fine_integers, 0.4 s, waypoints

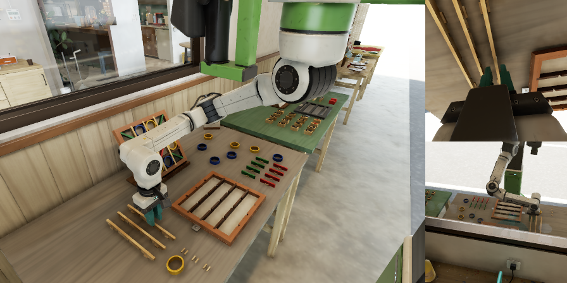R 631 256 45, 0 0 -100, 1 -100 0, 20. Base. Camera 175 571 650, 51 -70 -51, -80 -60 2
63137,25568,4549,31387,122,44,2031,0,0,0

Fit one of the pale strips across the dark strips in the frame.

63148,25441,1574,31400,83,61,2031,1,1,0
